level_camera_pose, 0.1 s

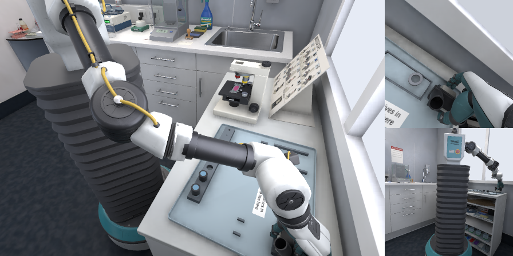R 220 511 181, -14 99 7, 89 15 -43, 66, tips 15 6 125, 24 87 125, 6 88 125, -10 40 66, -22 39 59. Base. Camera 1382, -2 65 76, 100 3 0
R555628295486599507589515457066t500500500i500500500m500500500r500500500l500500500 B500500500

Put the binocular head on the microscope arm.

R555629295486599507589515457066
